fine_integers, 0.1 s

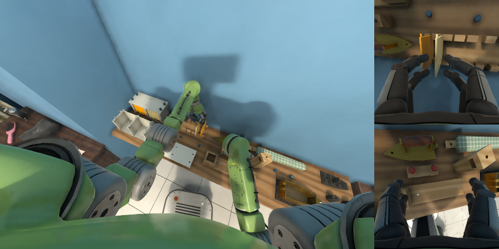R 380 -220 983, 24 -33 -91, -34 -91 24, 126, tips 18 -74 147, 18 74 147, -18 74 147, -18 -74 147. L 595 19 964, -6 -22 -97, 24 94 -23, 29, tips 18 22 146, 18 -23 147, -18 -22 147, -18 23 146. Base. Camera 102 11 1648, 54 9 -84, 17 -99 0
38019,-21982,98260,27765,-4459,4317,12610,1842,-7385,14667,1842,7369,14672,-1842,7367,14672,-1842,-7367,14673,59516,1943,96408,-3920,-30661,3512,2867,1813,2216,14640,1842,-2251,14713,-1842,-2236,14670,-1842,2250,14628,0,0,0

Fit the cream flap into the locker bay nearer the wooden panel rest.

38013,-21983,98259,27764,-4458,4317,12610,1842,-7381,14669,1842,7362,14674,-1842,7362,14675,-1842,-7362,14675,59530,1936,96386,-3916,-30660,3509,2664,1813,1770,14689,1842,-2247,14727,-1842,-2226,14675,-1842,2005,14676,10,-1,0
